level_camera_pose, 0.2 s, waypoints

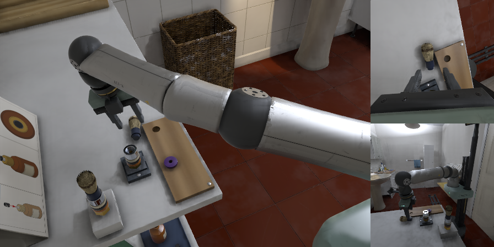R -183 563 551, 19 98 7, 97 -20 12, 50. Camera 636, -5 73 69, 100 6 0
R454641388519598507597480512050

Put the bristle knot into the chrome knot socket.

R454641389520598507596479517050
